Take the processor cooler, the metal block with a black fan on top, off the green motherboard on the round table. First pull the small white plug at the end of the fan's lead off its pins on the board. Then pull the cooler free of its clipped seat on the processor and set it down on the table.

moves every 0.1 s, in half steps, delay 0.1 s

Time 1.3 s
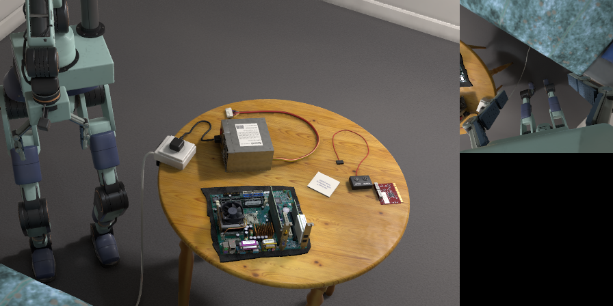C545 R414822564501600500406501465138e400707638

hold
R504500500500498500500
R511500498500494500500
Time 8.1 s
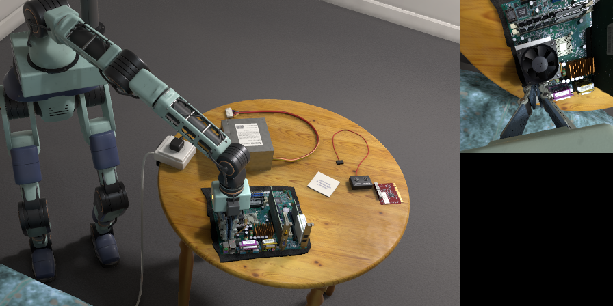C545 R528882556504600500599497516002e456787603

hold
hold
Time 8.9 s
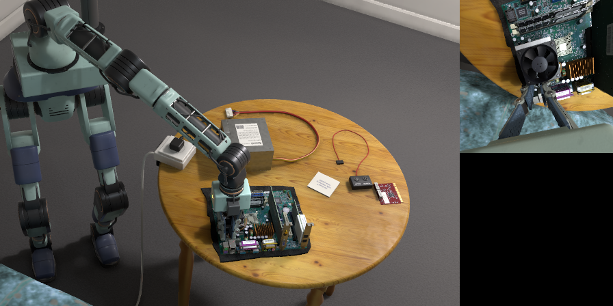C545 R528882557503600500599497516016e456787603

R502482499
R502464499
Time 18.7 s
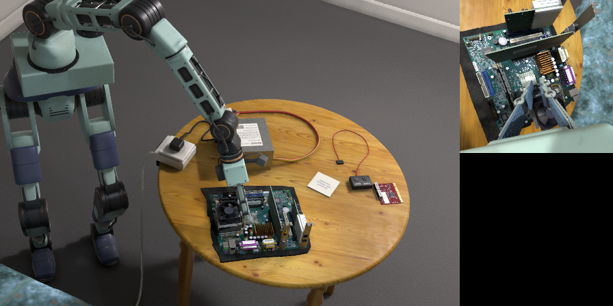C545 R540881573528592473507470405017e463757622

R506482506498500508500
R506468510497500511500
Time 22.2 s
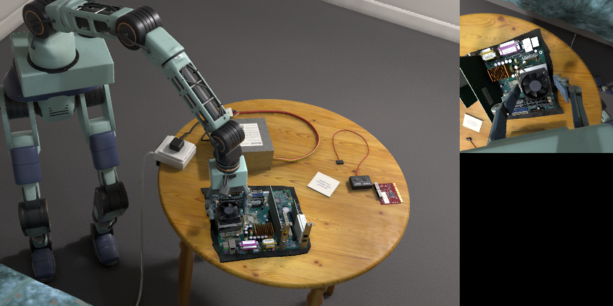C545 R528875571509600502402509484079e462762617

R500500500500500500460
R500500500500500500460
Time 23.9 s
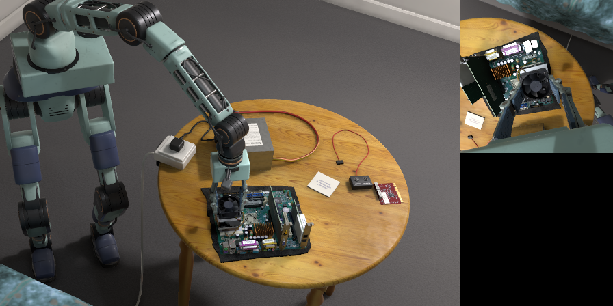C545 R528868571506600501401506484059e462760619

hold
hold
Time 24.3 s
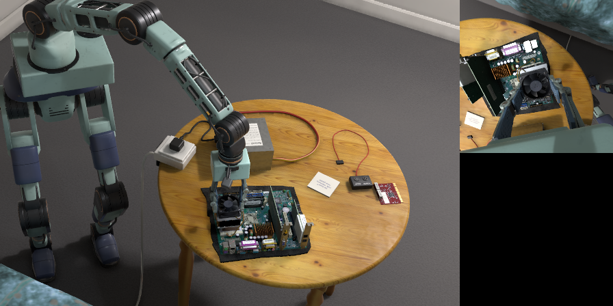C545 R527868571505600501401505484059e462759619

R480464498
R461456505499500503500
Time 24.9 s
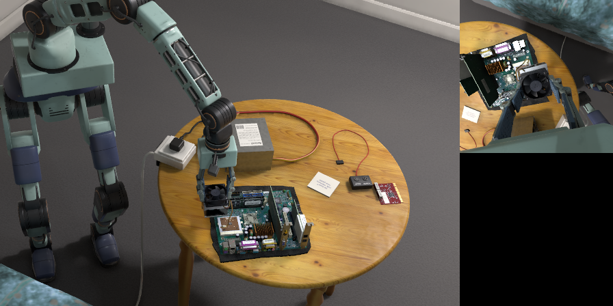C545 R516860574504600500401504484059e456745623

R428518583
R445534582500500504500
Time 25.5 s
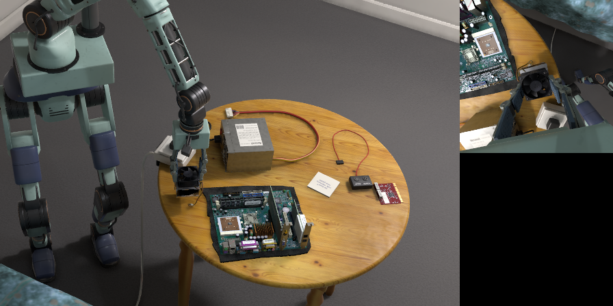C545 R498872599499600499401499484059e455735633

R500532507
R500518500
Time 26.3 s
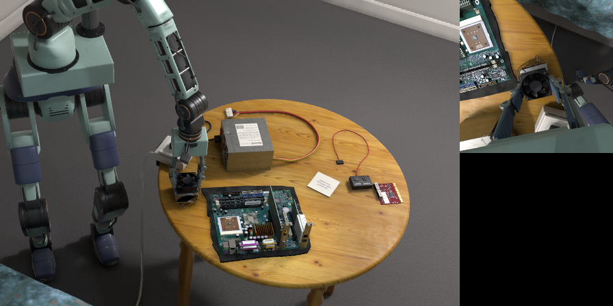C545 R498879600499600500401499484059e457738632

R500500500500500500529
hold
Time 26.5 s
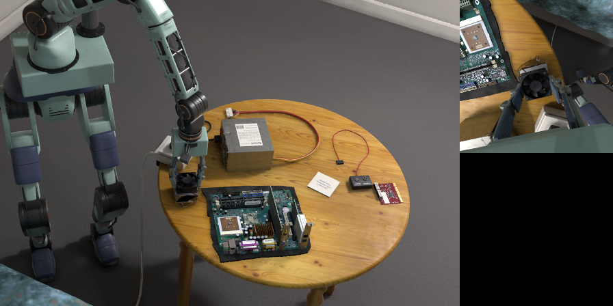C545 R498879600499600500401499484059e457738632

hold
hold
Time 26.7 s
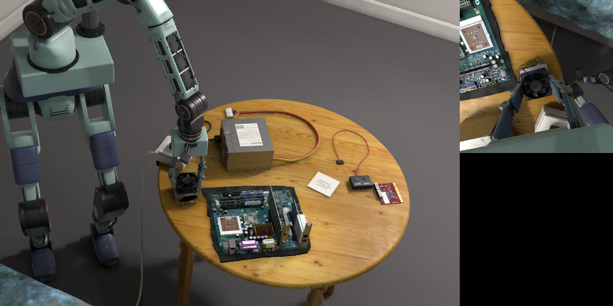C545 R498879600499600500401499484072e457738632

hold
hold
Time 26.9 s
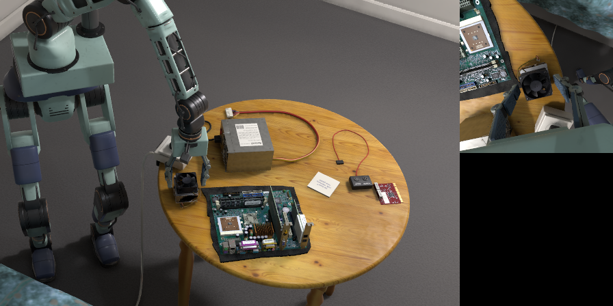C545 R498878600499600500401499484088e457738632

R500494500
R500480500
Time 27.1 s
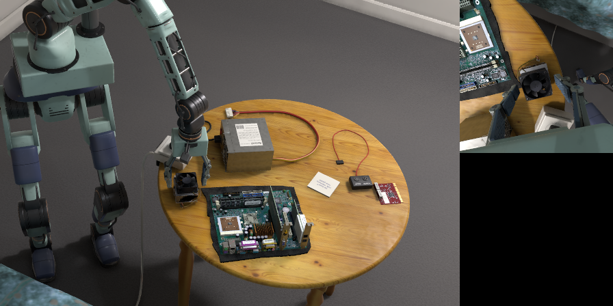C545 R498878600499600500401499484088e457738632

R500454500
R500428500
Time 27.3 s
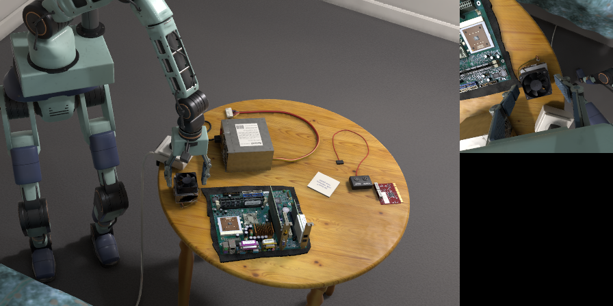C545 R498875600499600500401499484088e455735633

R500414500
R500408500
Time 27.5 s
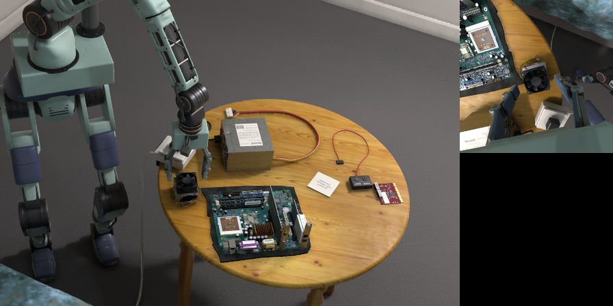C545 R498867600500600500401499484088e451730636

R500422500
R500446500
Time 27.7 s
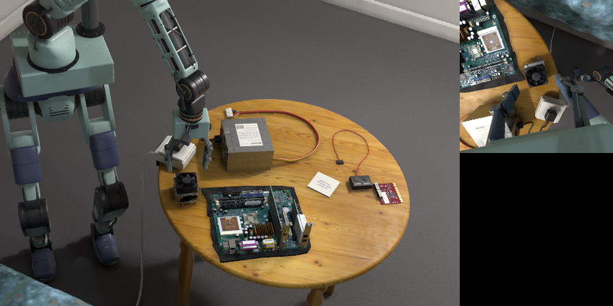C545 R498857600500600500401500484088e447725638

R500470500
hold
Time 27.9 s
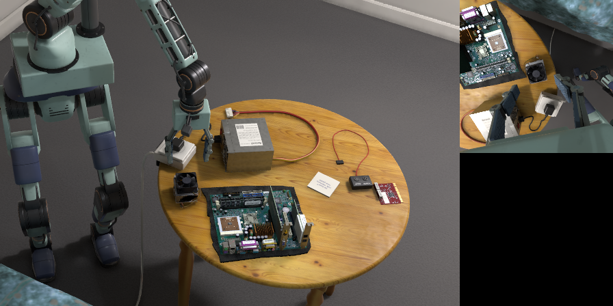C545 R498853600500600500401499484088e446724639

R500498500
hold
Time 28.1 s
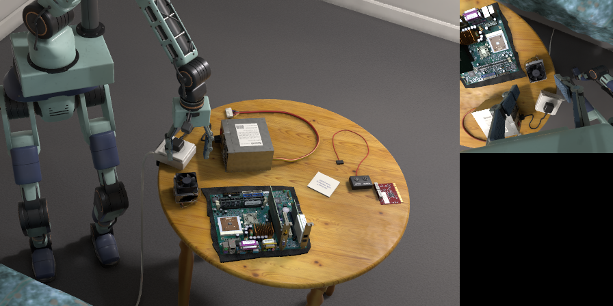C545 R498851600499600500401499484088e445724639

hold
hold
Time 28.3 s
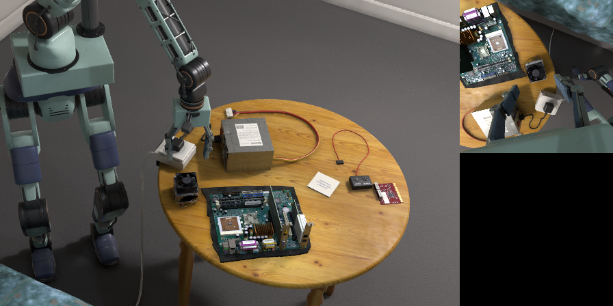C545 R498851600499600500401499484088e445724639

hold
hold
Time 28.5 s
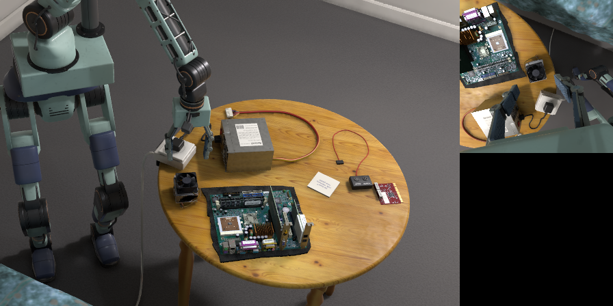C545 R498851600499600500401499484088e445724639

hold
hold
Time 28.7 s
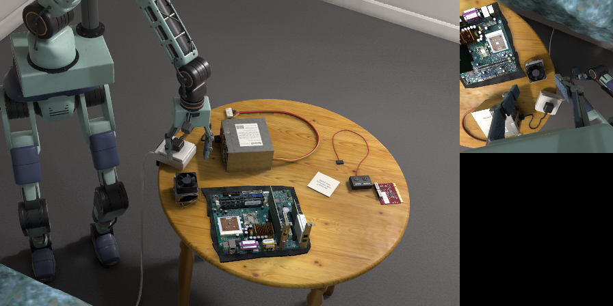C545 R498851600499600500401499484088e445724639

hold
hold
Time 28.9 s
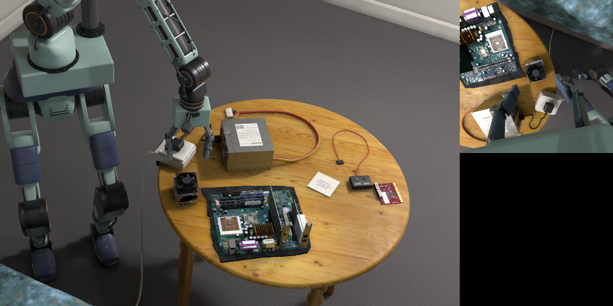C545 R498851600499600500401499484088e445724639

done
